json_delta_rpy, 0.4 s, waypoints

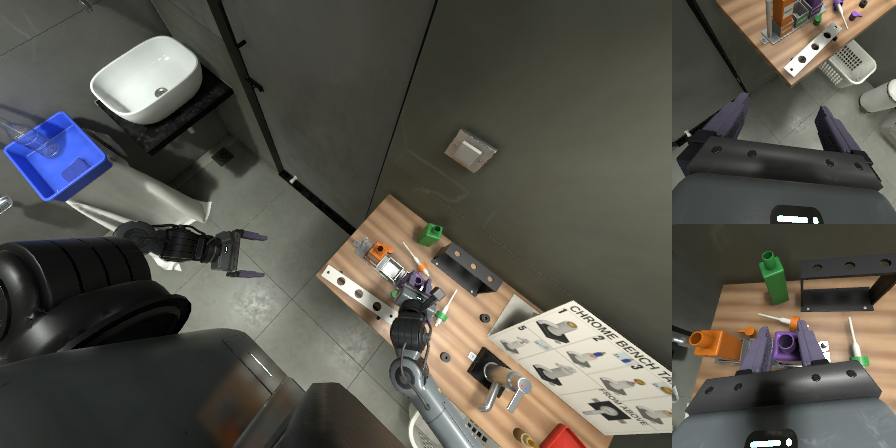R 426 -99 1053, 76 14 -63, 17 -98 0, 37. L 166 292 1103, 47 -52 -71, -76 -65 -3, 94. Base. Camera 200 34 1816, 24 21 -95, 66 -76 0

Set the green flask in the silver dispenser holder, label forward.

{"right": {"position": {"x": -4.3, "y": -1.2, "z": 10.0}, "rotation": {"roll": 0.2, "pitch": -0.2, "yaw": -0.1}, "grip": 0.46}, "base": {"forward": -0.1, "left": -0.2, "turn_left": 0.0}}
